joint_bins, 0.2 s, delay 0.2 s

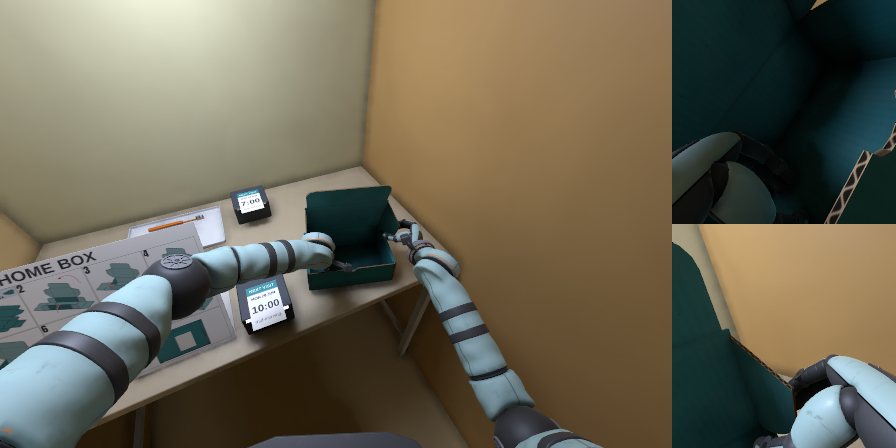R joints 20 12 -8 91 12 -40 94, 609 -174 936, 62 64 -45, 74 -67 7, 28, tips 12 18 105, 18 60 105, 4 58 104. L joints 71 14 -88 53 54 -51 83, 591 -1 814, 2 0 -100, -99 16 -2, 25, tips 10 -21 103, 18 -59 105, 3 -59 104. Torso joints 306. Base. Head -2 40. Camera 106 -4 1440, 73 -3 -69, -3 -100 0

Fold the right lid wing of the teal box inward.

123 119 127 133 108 128 142 81 128 128 128 128 129 129 128 129 129 128 128 128 127 128 128 128 31 128 126 127 128 130 128 128 129 128 128 128 128 128 128 128
